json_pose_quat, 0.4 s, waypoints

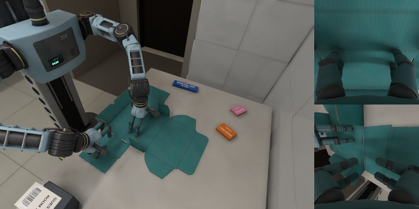R 499 -173 52, 1 65 -76, 0 -76 -65, 31, tips 19 -23 110, 19 24 110, -19 24 110, -19 -24 110. L 560 0 14, 0 0 -100, 0 -100 0, 112, tips 18 66 131, 19 -66 131, -19 -66 131, -19 66 131. Base. Camera 865 -425 684, -33 61 -72, 86 50 4
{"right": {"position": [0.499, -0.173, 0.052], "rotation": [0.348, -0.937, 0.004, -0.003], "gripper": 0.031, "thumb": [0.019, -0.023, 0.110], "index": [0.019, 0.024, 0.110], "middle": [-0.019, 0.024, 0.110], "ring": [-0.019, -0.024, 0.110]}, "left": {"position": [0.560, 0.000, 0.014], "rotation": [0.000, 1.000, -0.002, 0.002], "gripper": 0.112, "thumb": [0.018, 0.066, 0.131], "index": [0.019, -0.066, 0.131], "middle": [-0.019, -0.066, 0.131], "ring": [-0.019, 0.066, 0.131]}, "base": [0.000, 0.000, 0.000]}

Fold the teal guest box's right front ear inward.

{"right": {"position": [0.502, -0.263, 0.017], "rotation": [0.305, -0.952, 0.005, 0.000], "gripper": 0.015, "thumb": [0.019, -0.014, 0.104], "index": [0.019, 0.010, 0.102], "middle": [-0.019, 0.010, 0.102], "ring": [-0.019, -0.010, 0.102]}, "left": {"position": [0.559, -0.001, 0.004], "rotation": [0.000, 1.000, -0.005, 0.000], "gripper": 0.101, "thumb": [0.019, 0.064, 0.133], "index": [0.019, -0.060, 0.133], "middle": [-0.019, -0.058, 0.134], "ring": [-0.019, 0.058, 0.134]}}
